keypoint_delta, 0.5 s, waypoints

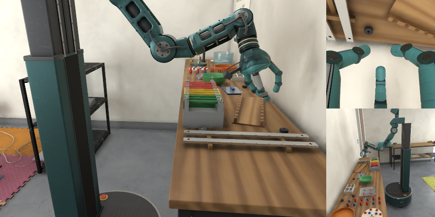R 339 221 778, 49 87 5, 37 -26 89, 39, tips 0 -28 153, 24 14 153, -24 14 153. Base. Camera 355, 0 33 94, 100 1 0

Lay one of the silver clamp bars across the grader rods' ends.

R472550439398516488365546491t500500500i500500500m500500500 B500500500
